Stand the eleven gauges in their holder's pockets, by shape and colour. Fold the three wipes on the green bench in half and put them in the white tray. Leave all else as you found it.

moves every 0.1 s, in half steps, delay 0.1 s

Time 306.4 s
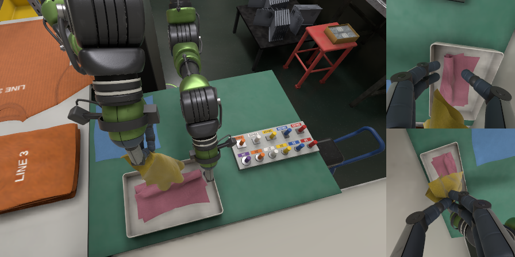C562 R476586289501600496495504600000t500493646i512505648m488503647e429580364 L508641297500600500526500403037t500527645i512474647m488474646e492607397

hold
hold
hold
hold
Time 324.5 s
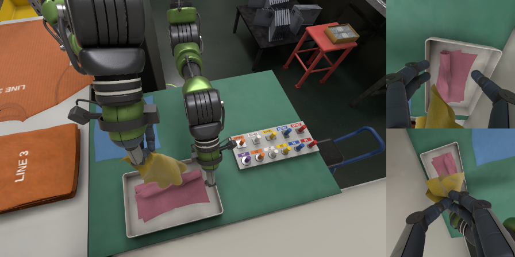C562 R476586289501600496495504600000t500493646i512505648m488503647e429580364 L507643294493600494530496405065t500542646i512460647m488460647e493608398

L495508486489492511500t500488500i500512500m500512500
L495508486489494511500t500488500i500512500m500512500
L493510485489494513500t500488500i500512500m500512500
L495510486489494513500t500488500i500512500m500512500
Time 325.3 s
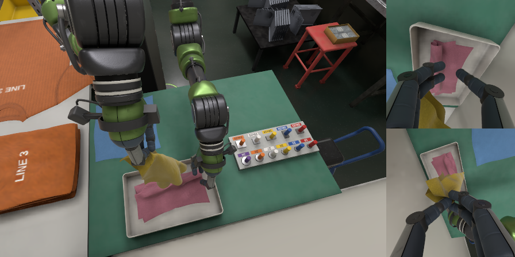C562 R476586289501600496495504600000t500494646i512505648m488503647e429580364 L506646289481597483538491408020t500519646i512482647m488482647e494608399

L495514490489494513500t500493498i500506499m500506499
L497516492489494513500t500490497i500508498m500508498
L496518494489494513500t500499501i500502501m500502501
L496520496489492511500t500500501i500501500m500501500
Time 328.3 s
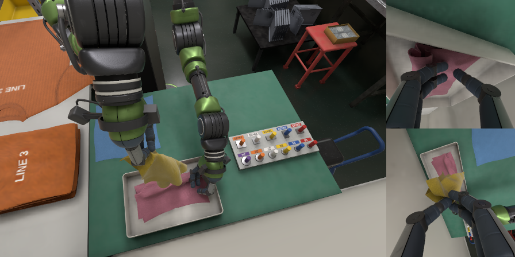C562 R476586289501600496495504600000t500494646i512505648m488503647e429580364 L504665285466588465550485414009t500513645i512488646m488488646e495611404

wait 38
L498500502
L498504502
L500506502
L500506502
L500506502
L498506502
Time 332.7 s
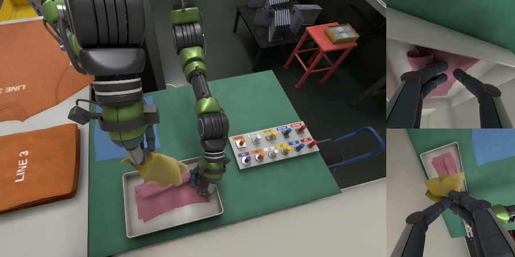C562 R476586289501600496495504600000t500494646i512505648m488503647e429580364 L505666285466588465550485414009t500513645i512488646m488488646e496611404

L498506502
L498508502i500500501
L500498502
hold
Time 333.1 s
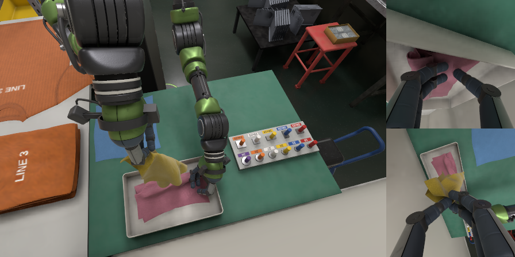C562 R476586289501600496495505600000t500494646i512505648m488503647e429580364 L504667285466588465550485414008t500513645i512488646m488488646e496611404

hold
Li500499501
hold
hold
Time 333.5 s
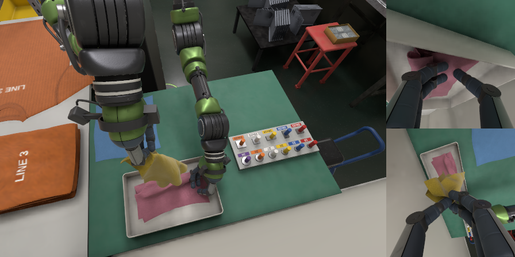C562 R476586289501600496495504600000t500494646i512505648m488503647e429580364 L505666285466588465550485414009t500513645i512488647m488488646e496611403

hold
L498500502
L498500500
L498500494
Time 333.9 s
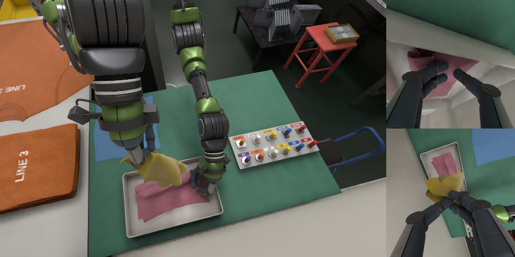C562 R476586289501600496495504600000t500494646i512505648m488503647e429580364 L505666285466588465550485414008t500513645i512488647m488488646e496611404

L499500490
L499502488i500499500
L499502486
L499500486
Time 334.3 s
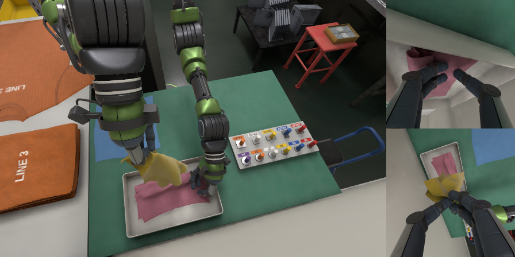C562 R476586289501600496495504600000t500494646i512505648m488503647e429580364 L505666284466588465550485414009t500513645i512487647m488488646e496610402

L499500486
L499500486
L499500488
L499500488
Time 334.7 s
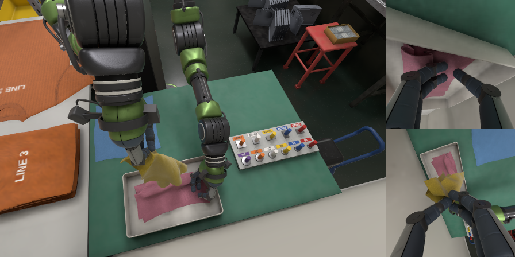C562 R476586289501600496495504600000t500494646i512505648m488503647e429580364 L505666281466588466550485414009t500513645i512487646m488488646e496608399

L499500490
hold
Li500501500
Li500501501
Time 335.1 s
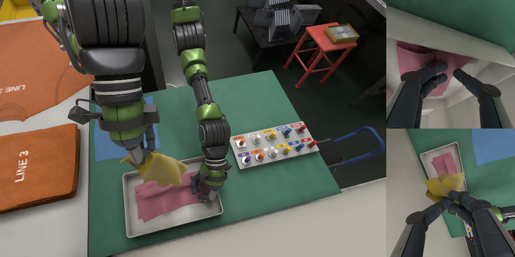C562 R476586289501600496495504600000t500494646i512505648m488503647e429580364 L505666280466588466550485414009t500513645i512487646m488488646e497607398

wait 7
Li500500499
hold
hold
hold
hold
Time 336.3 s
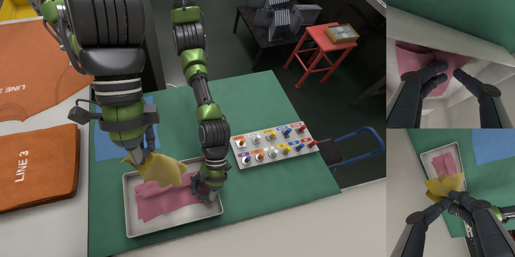C562 R476586289501600496495504600000t500494646i512505648m488503647e429580364 L505666279466588465550485414009t500513645i512488646m488488646e497607398

Li500500501
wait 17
Li500499501
hold
hold
hold
hold
hold
hold
hold
hold
hold
hold
Li500498500
L498500498
L500502494
L501500490
L503500488
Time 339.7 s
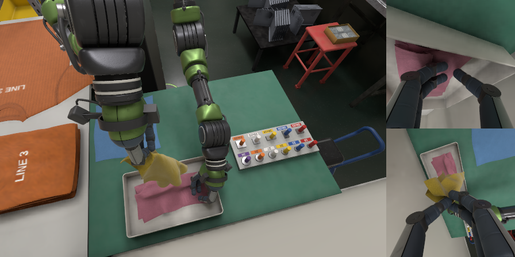C562 R476586289501600496495504600000t500494646i512505648m488503647e429580364 L505666279466588465550485414009t500513645i512486646m488488646e497607397

L503500486
L503500486
L503500488i500501500
L503500488i500501501
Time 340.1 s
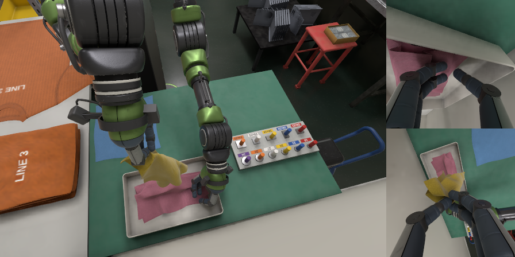C562 R476586289501600496495504600000t500494646i512505648m488503647e429580364 L506666276466588466550485414010t500513645i512486646m488488646e497605394

L503500486i500502501
L503500486
L503500488i500502500
L503500488i500502500
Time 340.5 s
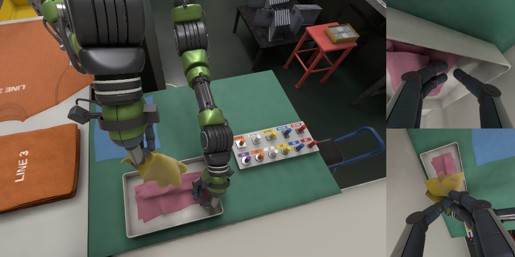C562 R476586289501600496495505600000t500494646i512505648m488503647e429580364 L507666274466588466550485414009t500513645i512487647m488488646e498602392

L503500490
hold
hold
Li500501500
